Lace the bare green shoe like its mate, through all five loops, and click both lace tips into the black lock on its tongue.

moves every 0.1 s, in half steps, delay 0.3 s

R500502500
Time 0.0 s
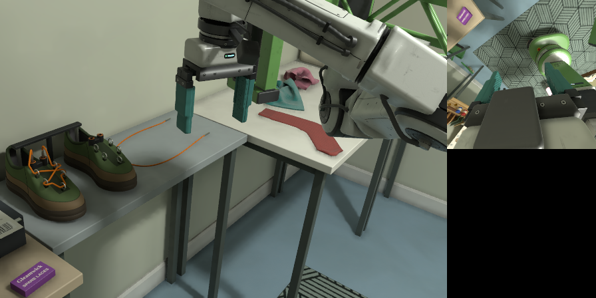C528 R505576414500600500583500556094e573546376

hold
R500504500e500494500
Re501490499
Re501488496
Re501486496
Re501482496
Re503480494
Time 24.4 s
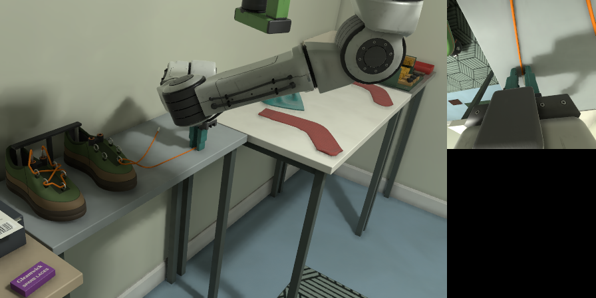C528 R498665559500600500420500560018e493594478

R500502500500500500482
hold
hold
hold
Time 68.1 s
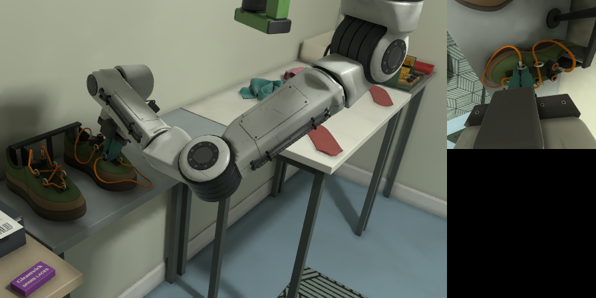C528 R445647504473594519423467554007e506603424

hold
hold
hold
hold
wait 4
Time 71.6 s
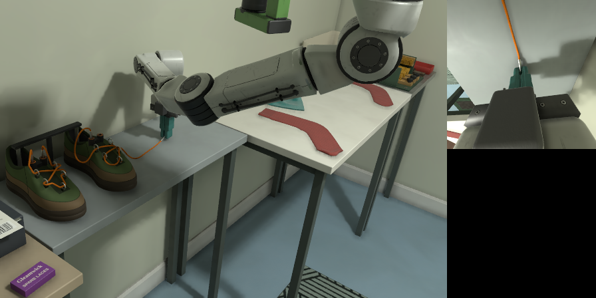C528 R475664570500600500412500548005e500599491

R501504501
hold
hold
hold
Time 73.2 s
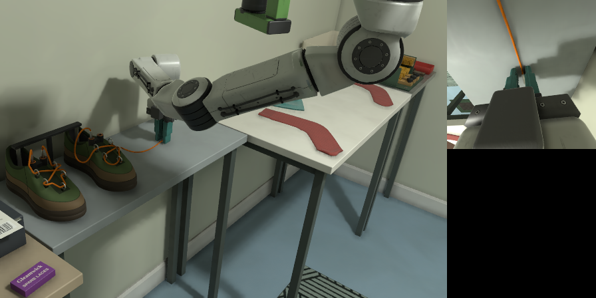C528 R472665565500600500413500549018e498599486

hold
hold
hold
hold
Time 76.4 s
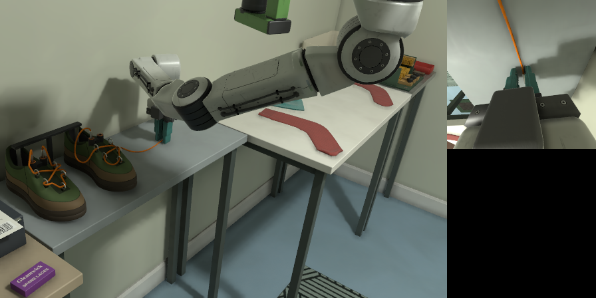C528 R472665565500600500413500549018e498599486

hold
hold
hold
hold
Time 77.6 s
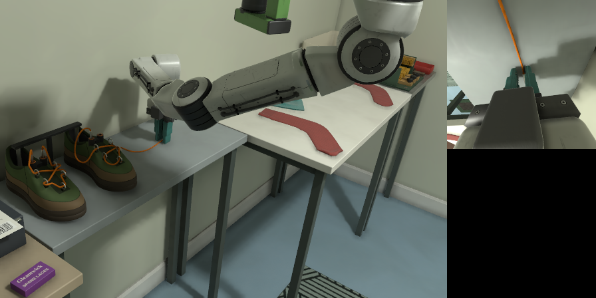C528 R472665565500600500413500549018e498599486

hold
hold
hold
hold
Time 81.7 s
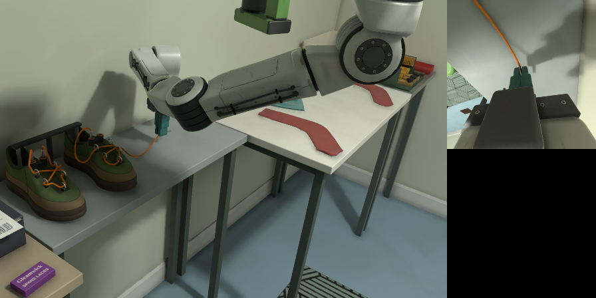C528 R470656560496600503436496577005e495597480

R494472463496592513500e483472449
R493474465496594516500e483468449
R490474465494592517500e484464448
R487478465492592517500e487464453
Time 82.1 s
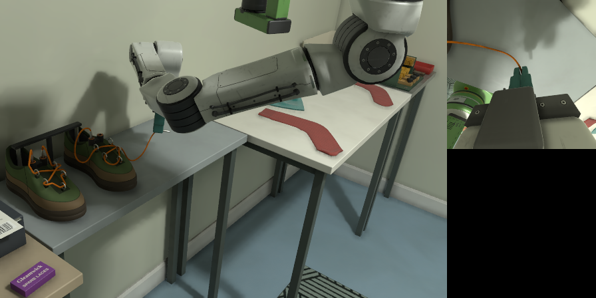C528 R469650553491599507498493600005e491593469

R486482466490592516500e488464458
R481484468490592518500e490464459
R479486470489592520500e491462458
R479486470487592521500e493460462
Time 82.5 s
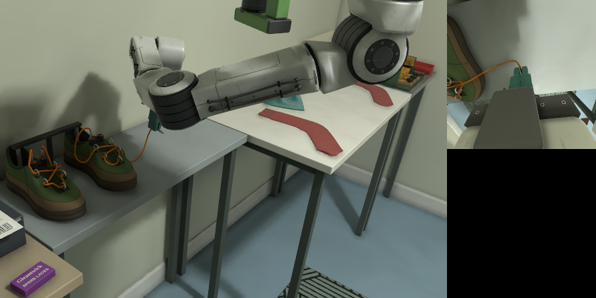C528 R467645545484598511562501579005e488587458

R477488469485590521500e494460460
R479486468483590523500e496458462
R480488469483588523500e497458460
R479490468485580521500e500462460
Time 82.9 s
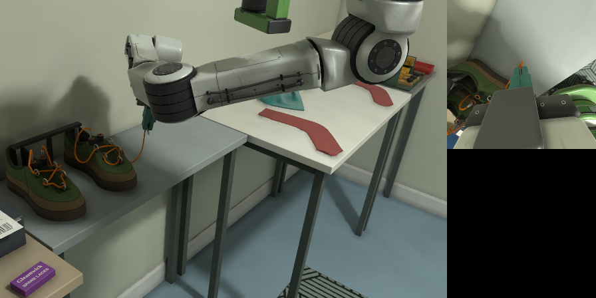C528 R462641539479597515596518523005e487579449

R477496466485570518500e501466465
R474502463489552514500e504476467
R470510462492534509500e507490467
R472516466494520506500
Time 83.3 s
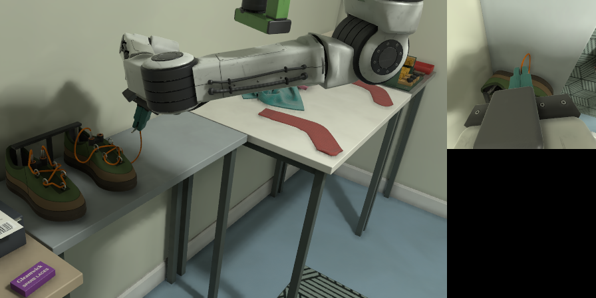C528 R457639532474595519587532462005e486572441

R477520475497510503500
R484516485
R490512493
R496506499
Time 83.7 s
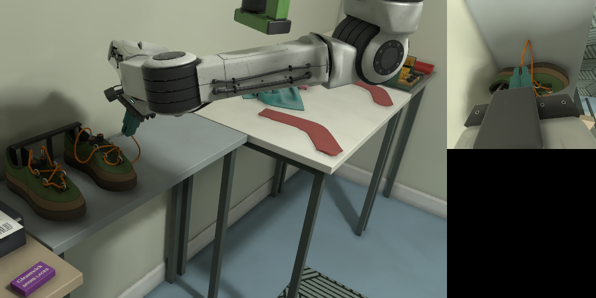C528 R452641525472594520573534441005e487570435

hold
hold
hold
hold
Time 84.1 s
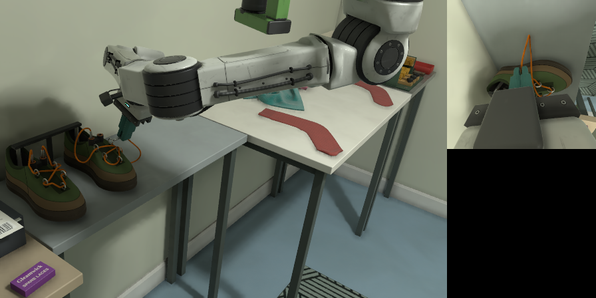C528 R450643523472594520573534441005e488571434

hold
R497502497
R493502493
R490502487
R486504483
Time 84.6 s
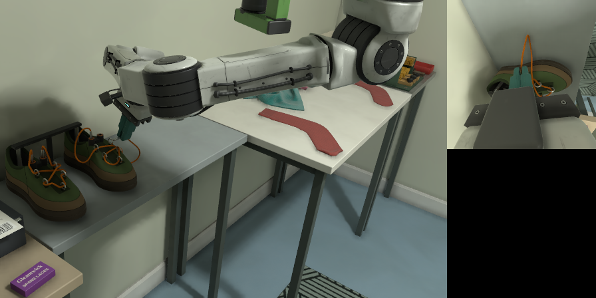C528 R450643523472594520573534441005e488571434

R486504483500502500500
R487504485
R490502487
R493502493500500500510
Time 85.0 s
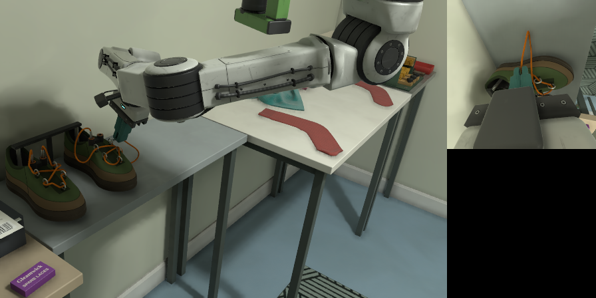C528 R447643520472594520573534441005e489571432

R497502497500500500508
hold
hold
hold
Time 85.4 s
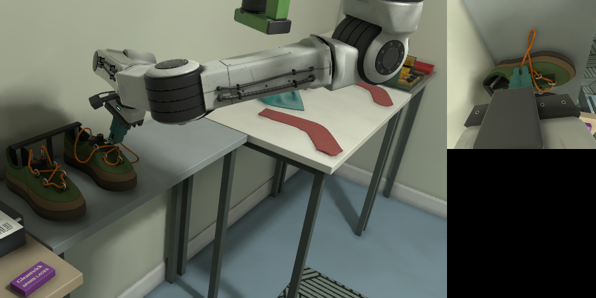C528 R445643518473594520573534440005e489571431

hold
R500502500500498500500
R501492499501492499500
R504482496504488499500
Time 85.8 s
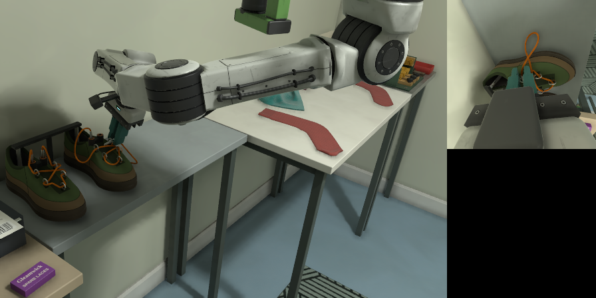C528 R445643518473594520573534440013e489572431

R506476494504490499500
R503478492
R494484483e501478487
R484492473
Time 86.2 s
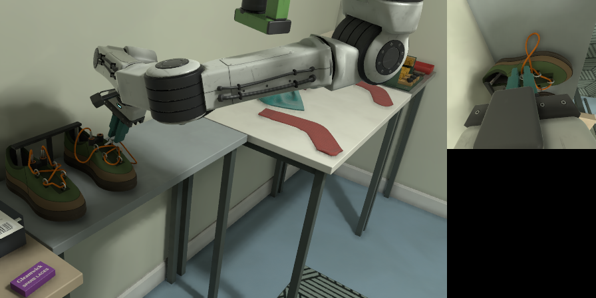C528 R446640518472594520576534445013e489571430

R477500469
R476508473
R482518485
R489526497
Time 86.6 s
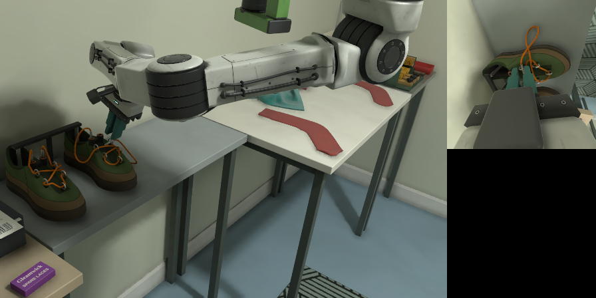C528 R444637513472594520577534446013e490568427

R494528506
R496524507
R496516504
hold
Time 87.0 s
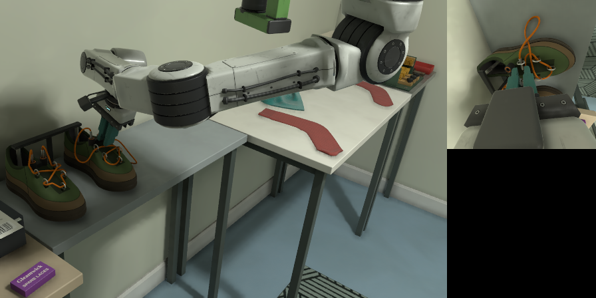C528 R440641511472594520577534446013e491570425

hold
hold
hold
hold
hold
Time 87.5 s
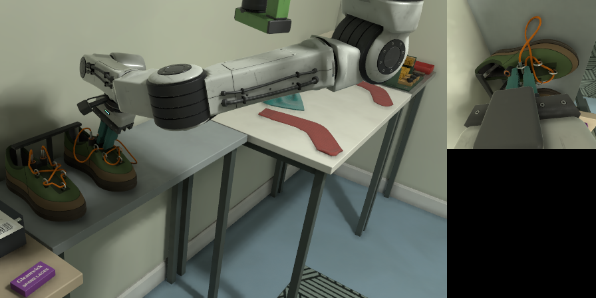C528 R440643512473594520577534446013e491572427

R500502500499500501487
hold
hold
hold
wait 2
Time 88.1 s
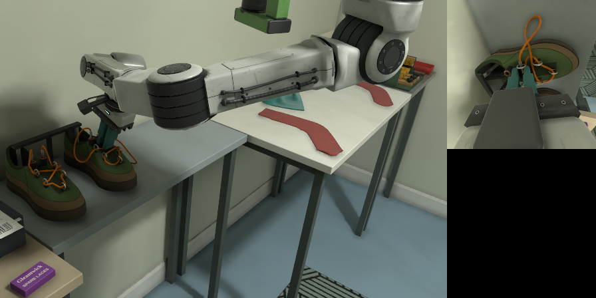C528 R440643512472594520577534446013e491572427

hold
hold
hold
hold
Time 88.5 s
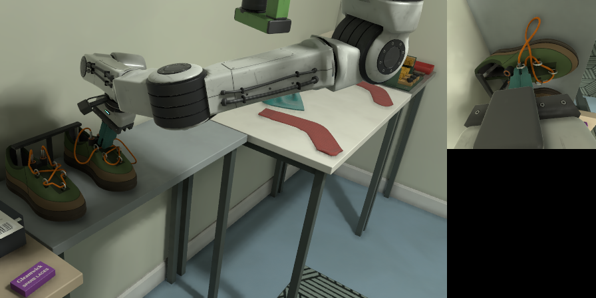C528 R440643512472594520577534446005e491572427

hold
hold
hold
hold
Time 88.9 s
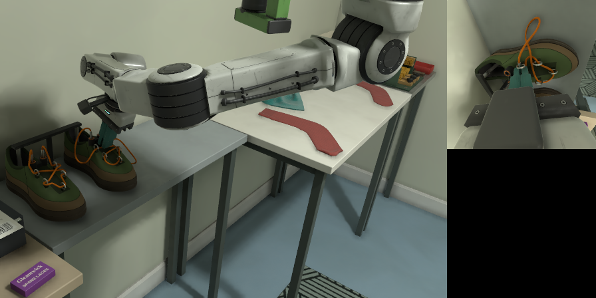C528 R440643512472594520577534446005e491572427

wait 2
R497502497
R494500492
R496496484
R496488482501498499500
R498476482500492497500
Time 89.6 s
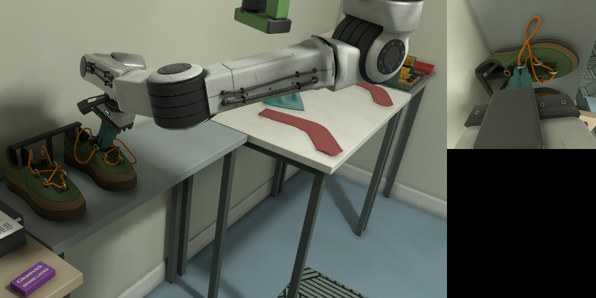C528 R439643511472594520577534446005e491572427

R501464487503482494500
R507458501507460484500e492470506
R504456510510434476500e483470526
R507462521508416472500e480480540
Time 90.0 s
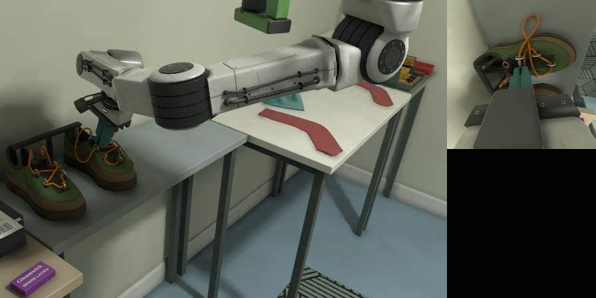C528 R439640508473594519579533449005e492571425

R509468528507406470500e480500551
R513482535506402472500e483516557
R517498542504402476500e483516562
R521510547501404479500e486510559
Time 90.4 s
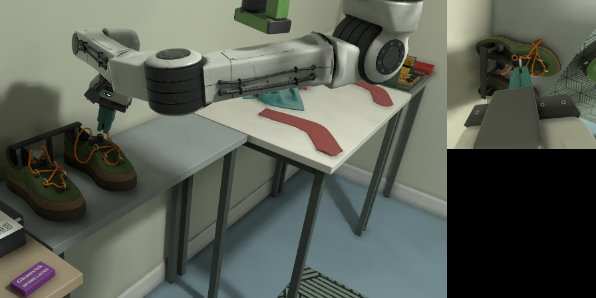C528 R440631511481597513598519496005e489567429

R524514549500404483500e488510561
R526518551499400484500e490512564
R527522552497398483500e493512564
R531530554497400486500e497518559
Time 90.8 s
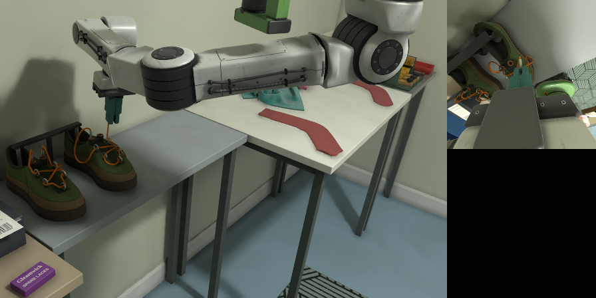C528 R444630520492600505578503562005e486570441

R541542558497406489500e502528555
R550556561500414492500e506538551
R554570562500422494500e513546544
R558578563501424496500e516550541
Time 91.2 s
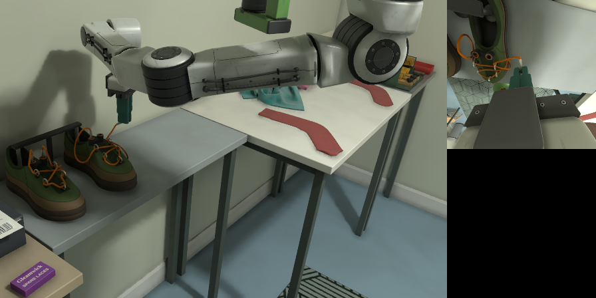C528 R450635531501600500517499599005e485574455

R558580563501426496500e520552540
R557578559503430497500e521550535
R551572556503438497500e523544534
R541556544503458497500e517532528
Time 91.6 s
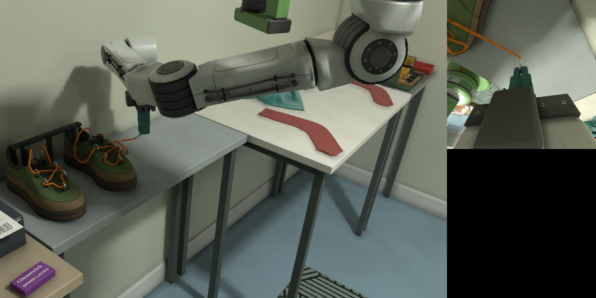C528 R462650544505600502460500592005e487583465

R528536531503478500500
R516520518501490501500
R510512510501498499513
R504508504501500499500
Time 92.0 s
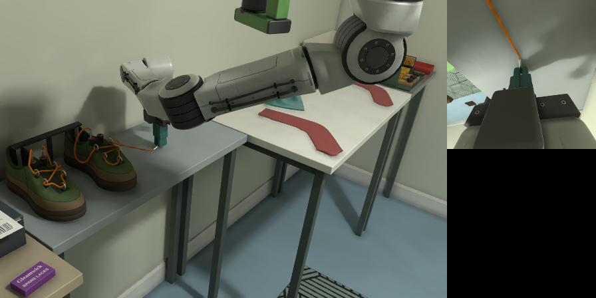C528 R472663555506600505429500570005e492593473

hold
hold
hold
R493500493499500501500
